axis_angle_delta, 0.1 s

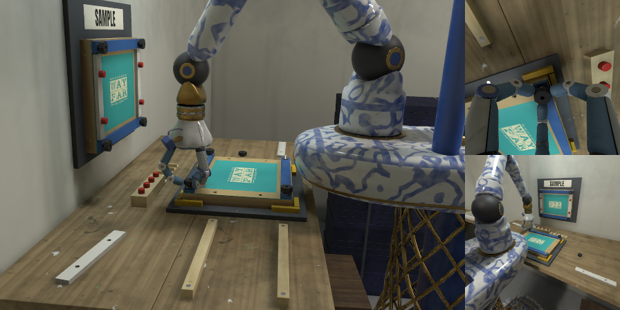R 454 124 51, 0 -1 -100, 67 -74 1, 29, tips 0 -22 132, 19 11 133, -20 11 133. Base. Camera 262 1056 384, 10 -96 -27, -99 -11 3

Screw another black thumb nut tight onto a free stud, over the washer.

position: 0.1 0.0 0.0; rotation: 0.00 0.02 1.00 28.5; gripper: 2.9; thumb: 0.0 0.1 0.0; index: -0.1 0.0 -0.1; middle: 0.0 0.0 0.0
base: 0.0 0.0 0.0
